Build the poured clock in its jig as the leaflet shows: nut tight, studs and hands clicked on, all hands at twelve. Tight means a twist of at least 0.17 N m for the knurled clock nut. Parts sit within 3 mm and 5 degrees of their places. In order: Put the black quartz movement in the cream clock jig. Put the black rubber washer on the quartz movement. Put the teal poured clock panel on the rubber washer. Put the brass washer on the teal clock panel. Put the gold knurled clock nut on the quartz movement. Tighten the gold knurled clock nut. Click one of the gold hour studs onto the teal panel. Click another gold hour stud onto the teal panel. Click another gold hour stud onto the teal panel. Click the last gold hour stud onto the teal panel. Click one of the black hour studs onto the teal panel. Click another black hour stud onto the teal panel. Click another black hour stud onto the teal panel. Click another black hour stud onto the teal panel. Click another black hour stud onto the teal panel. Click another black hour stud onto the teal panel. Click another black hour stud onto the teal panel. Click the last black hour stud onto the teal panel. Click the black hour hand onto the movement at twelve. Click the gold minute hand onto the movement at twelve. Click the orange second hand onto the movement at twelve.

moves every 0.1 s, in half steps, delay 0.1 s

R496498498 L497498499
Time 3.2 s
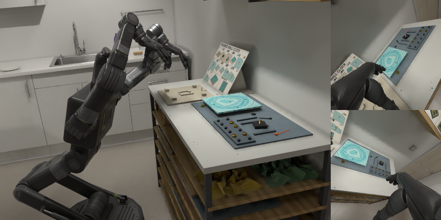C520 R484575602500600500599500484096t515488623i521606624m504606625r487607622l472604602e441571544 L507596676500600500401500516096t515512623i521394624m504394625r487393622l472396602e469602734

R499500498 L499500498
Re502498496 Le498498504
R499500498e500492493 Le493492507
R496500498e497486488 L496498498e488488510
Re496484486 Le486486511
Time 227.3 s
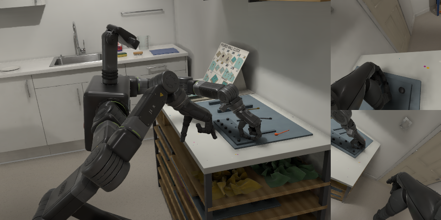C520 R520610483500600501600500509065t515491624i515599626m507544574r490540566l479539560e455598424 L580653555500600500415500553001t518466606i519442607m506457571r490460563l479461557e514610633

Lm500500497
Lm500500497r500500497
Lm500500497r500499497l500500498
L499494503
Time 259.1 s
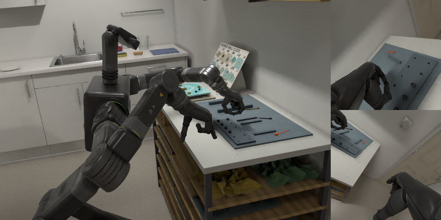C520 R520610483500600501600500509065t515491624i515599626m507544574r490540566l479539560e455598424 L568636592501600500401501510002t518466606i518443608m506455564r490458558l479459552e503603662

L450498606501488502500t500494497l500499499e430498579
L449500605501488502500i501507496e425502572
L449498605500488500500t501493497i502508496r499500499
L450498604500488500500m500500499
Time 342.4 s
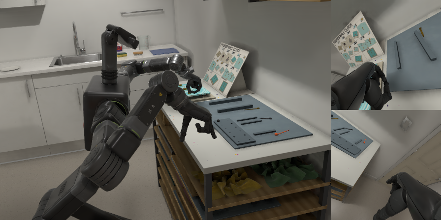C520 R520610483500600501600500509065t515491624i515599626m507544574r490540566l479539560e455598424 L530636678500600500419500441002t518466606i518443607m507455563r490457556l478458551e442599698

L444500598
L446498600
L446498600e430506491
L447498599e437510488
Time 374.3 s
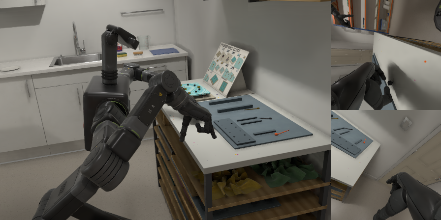C520 R520610483500600501600500509065t515491624i515599626m507544574r490540566l479539560e455598424 L531652626564577503495500600009t517470606i517436608m506457574r490460566l478461559e442603698

L503496501498500534500
L503498501498500534500
L503496501497500533500
L503496501497500533500
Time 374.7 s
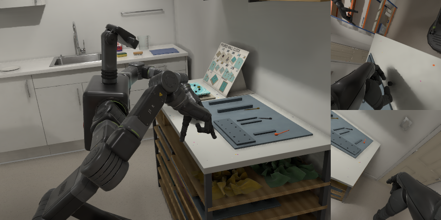C520 R520610483500600501600500509065t515491624i515599626m507544574r490540566l479539560e454598424 L531652626543590502495500600009t517470606i517436608m506457574r490460566l478461559e451602697

L503498501498500534500
L503498501500500533500
L503496501499500532500
L503496501499500532500
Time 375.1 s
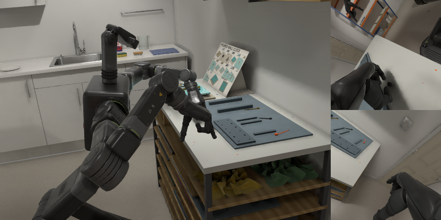C520 R520610483500600501600500509065t515491624i515599626m507544574r490540566l479539560e454598424 L530652626519598501495500600009t517470606i517436608m506457574r490460566l478461559e459602695

L500496500499500527500e535492487
L500498500499500520500
L500498500500500512500
hold
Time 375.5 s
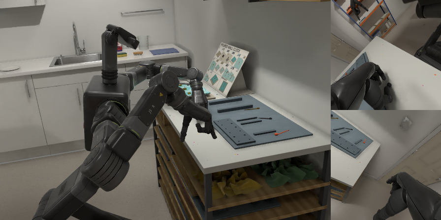C520 R520610483500600501600500509065t515491624i515599626m507544574r490540566l479539560e455598424 L530651626502600500495500600009t517470606i517436608m506457574r490460566l478461559e466601692

L498498501499500503500
hold
L500500500
hold
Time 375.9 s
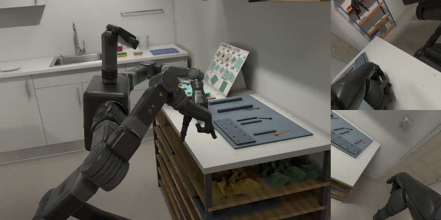C520 R520610483500600501600500509065t515491624i515599626m507544574r490540566l479539560e455598424 L530651626500600500495500600009t517470606i517436608m506457574r490460566l478461559e467601692

hold
L500498500500496500500
L500496500500494500500
L500496500500494500500
L500496500500494500500
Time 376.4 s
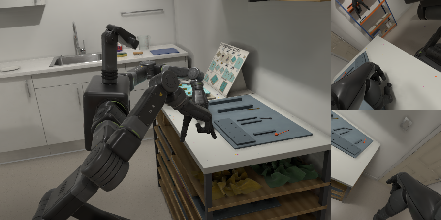C520 R520610483500600501600500509065t515491624i515599626m507544574r490540566l479539560e455598424 L530651626500600500493500600009t517470606i517436608m506457574r490460566l478461559e467601692

hold
hold
hold
L498514501
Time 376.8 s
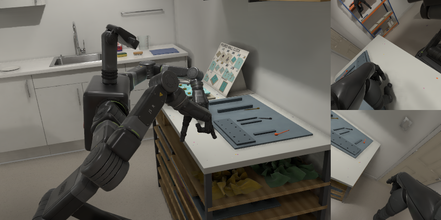C520 R520610483500600501600500509065t515491624i515599626m507544574r490540566l479539560e455598424 L530651626500600500490500600009t517470606i517436608m506457574r490460566l478461559e467601692

L498526501
L498524501
L500514500
hold
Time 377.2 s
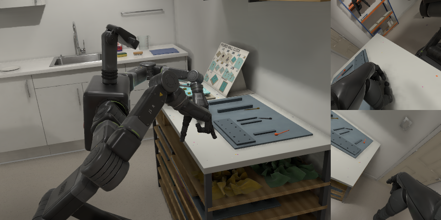C520 R520610483500600501600500509065t515491624i515599626m507544574r490540566l479539560e455598424 L530655626500600500490500600009t517470606i517436608m506457574r490460566l478461559e467602692

L498502501
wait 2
Lt500498501i500503500
Lt501495501i501505500
Lt500496500i501505500
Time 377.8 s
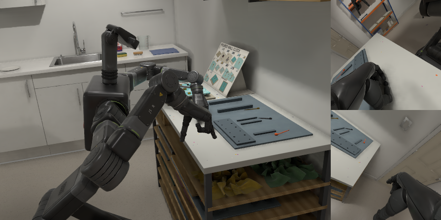C520 R520610483500600501600500509065t515491624i515599626m507544574r490540566l479539560e455598424 L530656626500600500490500600007t517469606i518437608m506457574r490460566l478461559e467602692

Lt500497500i501506500
Li501505500
Lt500502499i500502499
Lt501498497i501503497m500500498r500500498l500500499
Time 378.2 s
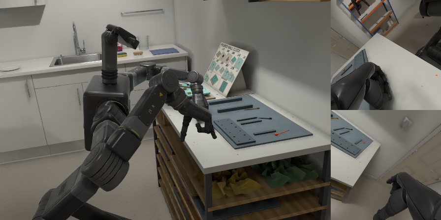C520 R520610483500600501600500509065t515491624i515599626m507544574r490540566l479539560e455598424 L530656626500600500490500600002t517467607i519442609m506457574r490460566l478461559e467602692

Lt501494496i501505496m500500497r500500497l501500497
Lm500500497
Lt501493497i501507497m500500497r500500497
Lm500500497r500500497l501500498
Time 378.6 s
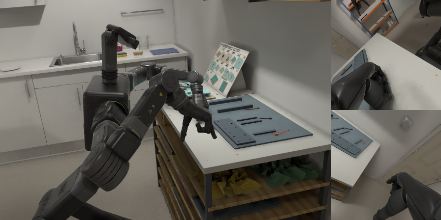C520 R520610483500600501600500509065t515491624i515599626m507544574r490540566l479539560e455598424 L530656626500600500490500600001t518466605i519443607m506456571r490460563l479461557e467602692

Lm500500497l501500498
L500498500m500500497r500500497l500500498
L500496500m500500497l500500498
L500492500
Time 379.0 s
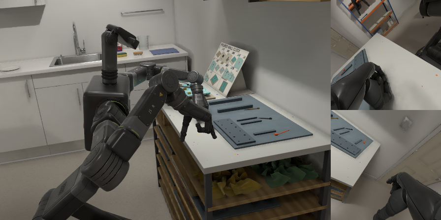C520 R520610483500600501600500509065t515491624i515599626m507544574r490540566l479539560e455598424 L530656626500600500490500600001t518465605i519443607m506456567r490460560l479461554e467602692

L500488500m500500497r500499498l500499498
L497484499
L497484499
L500484500m500499499r499499498l500499499
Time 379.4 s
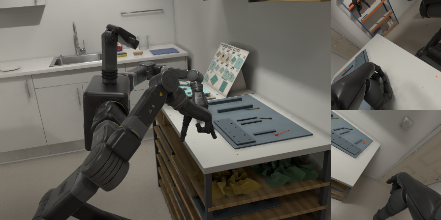C520 R520610483500600501600500509065t515491624i515599626m507544574r490540566l479539560e455598424 L530654626500600500490500600001t518465605i519443607m506456564r491459558l479460552e467602692

L501482502500498500500
L500480500
Lm500499499r500498499l500499499
L498494501
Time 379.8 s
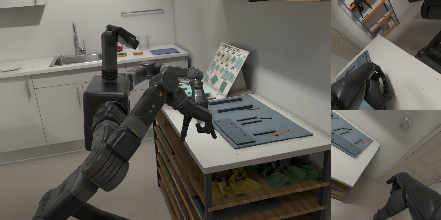C520 R520610483500600501600500509065t515491624i515599626m507544574r490540566l479539560e455598424 L530650626500600500490500599001t518465605i519443607m506455563r490458556l478459552e467601692

hold
hold
L498482508500498500500
L496462519500494500500
L491444541500486500500
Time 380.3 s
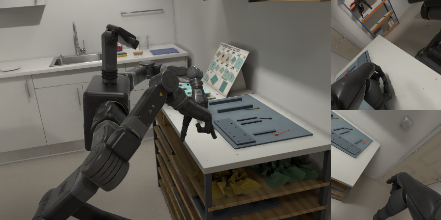C520 R520610483500600501600500509065t515491624i515599626m507544574r490540566l479539560e455598424 L530649627499600500489500599001t518465605i519443607m506455562r490457556l478458551e466600692

L485436562500476500500e445480519
L481448584500468500500e424486523
L478470598500464500500
L476488606500462500500
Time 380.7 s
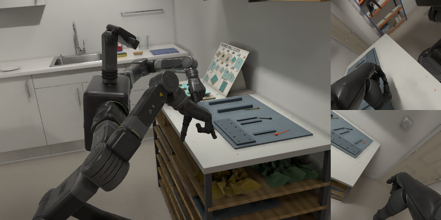C520 R520610483500600501600500509065t515491624i515599626m507544574r490540566l479539560e455598424 L527637639500600500473500596001t518465605i519443607m506455562r490457556l478458551e455597696

L476496606500462500500
L476500606500462500500
L478500605501462502500
L478500605501462502500
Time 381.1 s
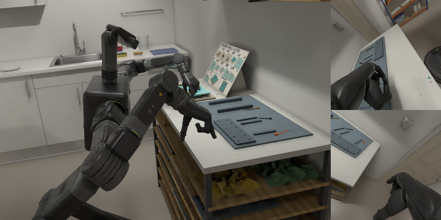C520 R520610483500600501600500509065t515491624i515599626m507544574r490540566l479539560e455598424 L522636661500600499448501585001t518465605i519443607m506455562r490457556l478458551e438599698

L477498603500462500500
L478498605502460499500
L477498608503460501500
L478500605501462502500
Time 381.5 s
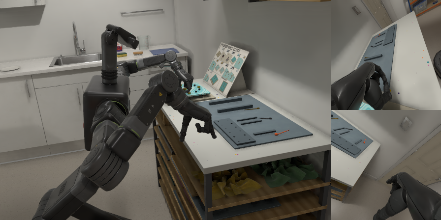C520 R520610483500600501600500509065t515491624i515599626m507544574r490540566l479539560e455598424 L517636684501600499425501567001t518465605i519443607m506455562r490457556l478458551e426600698

L478500605500462500500e473510499
L479498604500462500500
L478498605503460501500
L478498605503460501500
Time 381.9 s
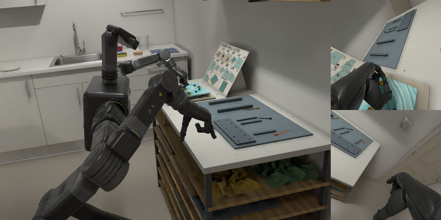C520 R520610483500600501600500509065t515491624i515599626m507544574r490540566l479539560e455598424 L512636709500600499408501540001t518465605i519443607m506455562r490457556l478458551e420601697

L478498605503462501500
L478500605500462500500
L479502604500462500500
L480512599503462501500
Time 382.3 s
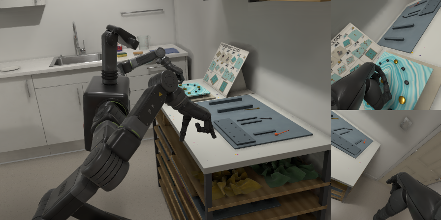C520 R520610483500600501600500509065t515491624i515599626m507544574r490540566l479539560e455598424 L507636729500600499401500516001t518465605i519443607m506455562r490457556l478458551e420601697

L483522587503466501500
L488530563503476501500
L495530532503488501500
L499520510
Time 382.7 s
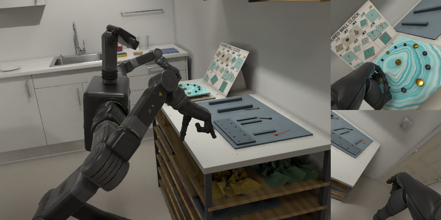C520 R520610484500600501600500509065t515491624i515599626m507544574r490540566l479539560e455598424 L503640748500600499400500492001t518465605i519443607m506455562r490457556l478458551e423601698

L501506502500498500500t501494498i501508496
hold
hold
hold
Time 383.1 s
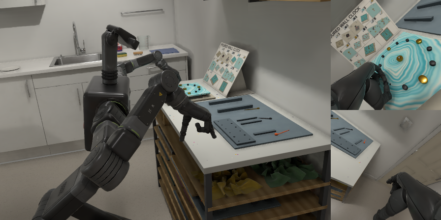C520 R520610483500600501600500509065t515491624i515599626m507544574r490540566l479539560e455598424 L503643750500600499401500490001t518466606i519443608m506455562r490457556l478458551e423601698

hold
L502496496
hold
hold
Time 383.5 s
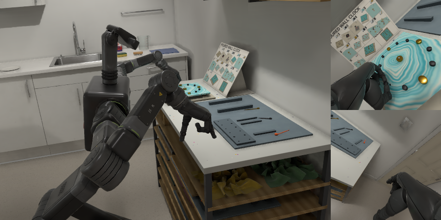C520 R520610484500600501600500509065t515491624i515599626m507544574r490540566l479539560e455598424 L503643749500600500401500490002t518466606i519443607m506455562r490457556l478458551e423601698

L501498497
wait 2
L503504498
L503510498
L503512498
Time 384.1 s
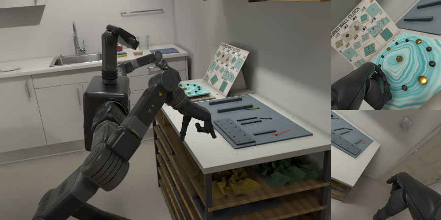C520 R520610484500600501600500509065t515491624i515599626m507544574r490540566l479539560e455598424 L503644749500600500401500490002t518466606i519443607m506455562r490457556l478458551e423601698

L501510497
L501508497
L502506499
L502504499
